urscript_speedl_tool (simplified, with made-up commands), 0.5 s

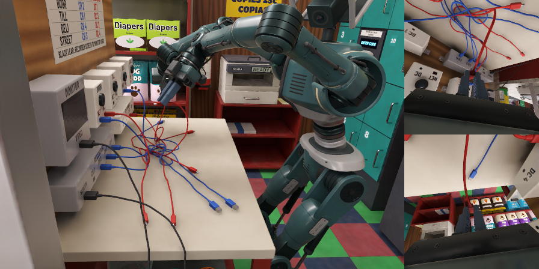R -147 304 1192, -12 82 57, -98 1 -21, 11. L -106 235 821, -55 75 -37, 56 0 -83, 11. Base. Camera 456, 1 38 92, 100 -4 0

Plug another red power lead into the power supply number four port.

right: speedl(in_tool([-0.039, 0.075, 0.026, -0.68, 0.00, -0.96]), a=5)
right: rq_move(255)
left: speedl(in_tool([0.141, -0.188, 0.024, 0.57, 0.02, 0.63]), a=5)
left: rq_move(255)
set_base([0.000, 0.000, 0.000])
